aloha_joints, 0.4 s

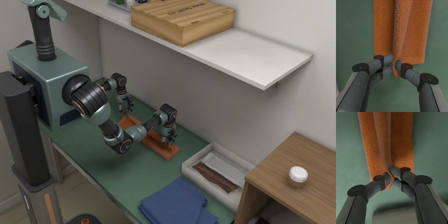R joints 20 -5 74 -1 -85 1, 563 -178 80, 16 8 -98, 99 0 16, 0, tips 0 -10 146, 12 5 147, -12 6 146. L joints 21 -4 74 1 -85 1, 573 189 88, 16 -8 -98, -99 0 -16, 0, tips 0 12 146, 12 -5 147, -12 -5 146. Torso joints 838. Base. Camera -430 -1092 1243, 60 56 -58, 70 -71 4
[0.374, -0.068, 1.286, 0.015, -1.491, 0.012, 0.00, 0.000, 0.012, 0.146, 0.012, -0.005, 0.147, -0.012, -0.005, 0.146, 0.347, -0.095, 1.299, -0.012, -1.487, 0.021, 0.00, 0.000, -0.010, 0.146, 0.012, 0.005, 0.147, -0.012, 0.006, 0.146, 0.838, 0.000, 0.000, 0.000]

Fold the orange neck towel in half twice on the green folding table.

[0.369, -0.064, 1.238, 0.017, -1.439, 0.009, 0.00, 0.000, -0.009, 0.136, 0.012, 0.011, 0.139, -0.012, 0.007, 0.140, 0.354, -0.091, 1.254, -0.009, -1.448, 0.021, 0.00, 0.000, 0.011, 0.135, 0.012, -0.011, 0.139, -0.012, -0.008, 0.140, 0.838, 0.000, 0.000, 0.000]
